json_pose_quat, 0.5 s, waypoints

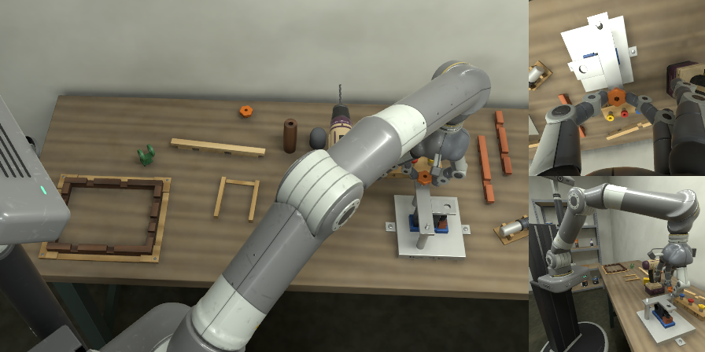R 719 25 131, -1 2 -100, -49 87 3, 26, tips 0 -26 175, 30 96 176, 0 23 178, -30 96 176. Base. Camera -69 -349 1282, 38 43 -82, 74 -67 -1
{"arm": {"position": [0.719, 0.025, 0.131], "rotation": [0.003, 0.254, -0.967, -0.014], "gripper": 0.026, "thumb": [0.000, -0.026, 0.175], "index": [0.030, 0.096, 0.176], "middle": [0.000, 0.023, 0.178], "ring": [-0.030, 0.096, 0.176]}, "base": [0.000, 0.000, 0.000]}

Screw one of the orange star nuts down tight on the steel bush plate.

{"arm": {"position": [0.718, 0.025, 0.124], "rotation": [0.002, 0.160, -0.987, -0.014], "gripper": 0.011, "thumb": [0.000, -0.004, 0.167], "middle": [0.000, -0.012, 0.162]}}
